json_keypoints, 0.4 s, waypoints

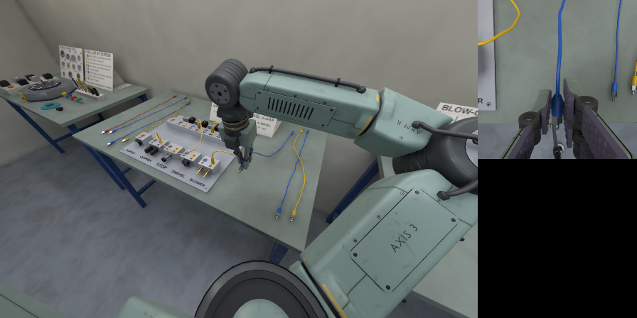R 583 117 1004, 18 -10 -98, -15 -99 8, 12. Base. Camera 234 24 1354, 69 21 -69, 30 -95 0
{"arm": {"points": [561.3, 129.0, 1121.0, 585.4, 132.6, 1002.4, 580.4, 100.6, 1004.9]}, "base": [0.0, 0.0, 0.000]}

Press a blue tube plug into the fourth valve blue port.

{"arm": {"points": [625.4, 229.0, 1111.2, 700.4, 220.6, 1017.3, 696.9, 200.7, 1018.5]}}
